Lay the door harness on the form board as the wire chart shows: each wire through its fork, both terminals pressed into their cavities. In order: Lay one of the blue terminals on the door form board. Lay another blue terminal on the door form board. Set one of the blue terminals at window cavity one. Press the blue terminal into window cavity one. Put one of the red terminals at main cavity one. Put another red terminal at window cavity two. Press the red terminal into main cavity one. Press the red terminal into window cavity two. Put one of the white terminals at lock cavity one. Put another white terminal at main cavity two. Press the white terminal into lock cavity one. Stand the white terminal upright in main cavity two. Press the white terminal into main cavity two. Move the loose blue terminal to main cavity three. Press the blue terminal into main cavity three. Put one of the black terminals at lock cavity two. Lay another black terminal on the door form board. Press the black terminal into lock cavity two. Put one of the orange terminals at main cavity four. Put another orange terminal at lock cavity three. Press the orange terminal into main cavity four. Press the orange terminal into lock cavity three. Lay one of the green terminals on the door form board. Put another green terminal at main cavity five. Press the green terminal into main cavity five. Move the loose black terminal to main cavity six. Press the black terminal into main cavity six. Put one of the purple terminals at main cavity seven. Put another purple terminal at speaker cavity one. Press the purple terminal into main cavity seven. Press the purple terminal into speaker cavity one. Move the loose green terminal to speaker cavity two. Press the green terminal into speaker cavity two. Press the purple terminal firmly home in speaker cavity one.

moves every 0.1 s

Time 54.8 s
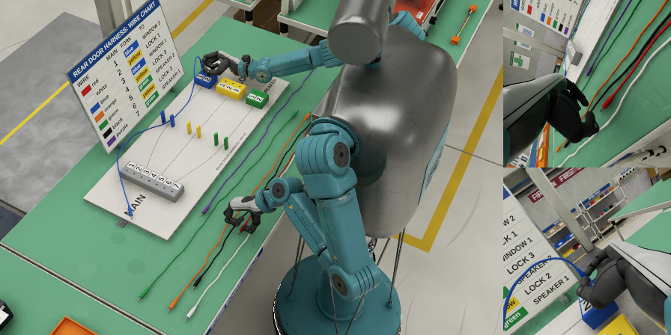C550 R454846650408521467466498594000t518536607i519555608m507545563e562801619 L488853491480593470589504454006t518468606i518438608m506456574e557813431

hold
hold
R502502501
hold
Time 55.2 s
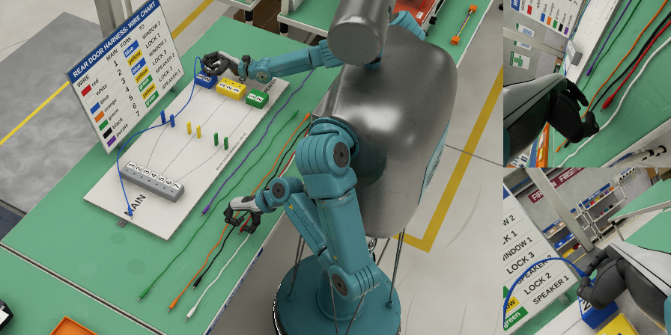C550 R454846650408521467466498594000t518536607i519555608m507545563e561801619 L488853491480593470589504454006t518468606i518438608m506456574e557813431

hold
hold
hold
R503504502t501513492i503487491
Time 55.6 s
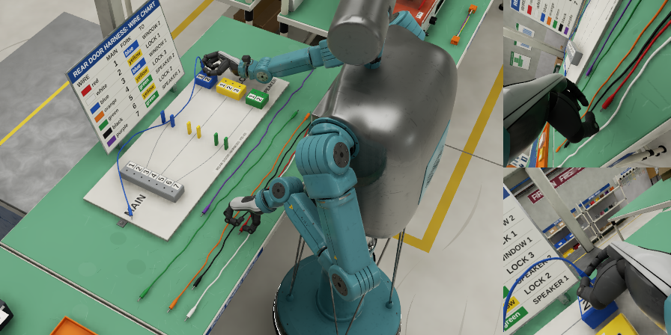C550 R454846650408521467466498594000t518536606i519555609m507545563e561801619 L488853491480593470589504454006t518468606i518438608m506456574e557813431

R504505502t501519488i504482487m500500501
R503506501t501519487i504481486
R503507501t501520487
hold
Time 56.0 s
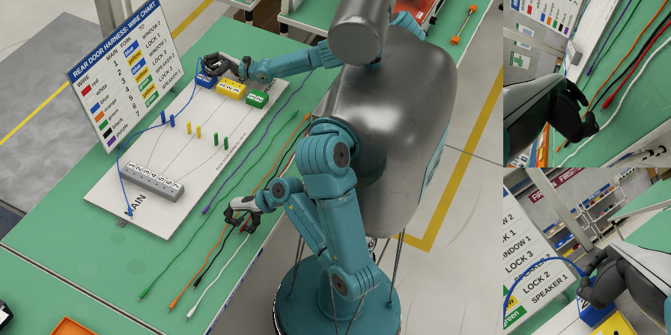C550 R454847650408521467466497594000t518536607i519555609m507545563e560801618 L488853491480593470589504454006t518468606i518438608m506456574e557813431

hold
hold
hold
R501503501t501518488i503483487m500500499
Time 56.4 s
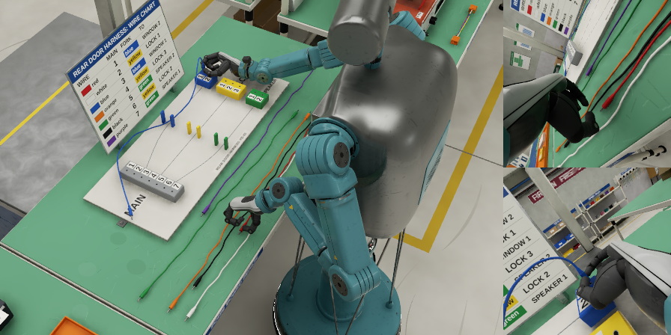C550 R454847650408521467466498594000t518536607i519555609m507545563e560801618 L488853491480593470589504454006t518468606i518438608m506456574e557813431

R501501501t500509495i501491495
R501500501t500499500i500500501m500500501
R501499500i500501500m500500501
R500496500500501497500t500498500i500502500
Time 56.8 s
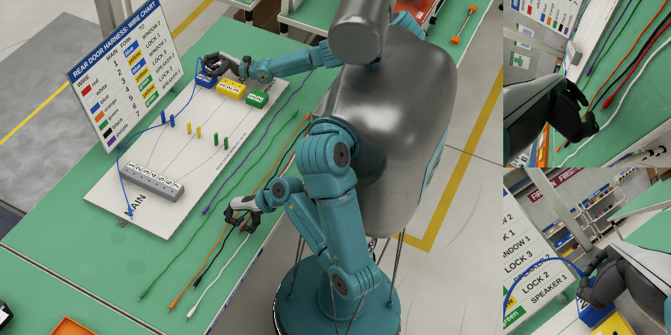C550 R454847650408522467466498594001t518535607i519556609m507545564e561801619 L488853491480593470589504454006t518468606i518438608m506456574e557813431

R498493499501501493500t500498499i500503499
R496491498502500491500t500496501i500504499
R496490498503499492500t500496500i500505499m500499504
R499493500502499494500m500500506
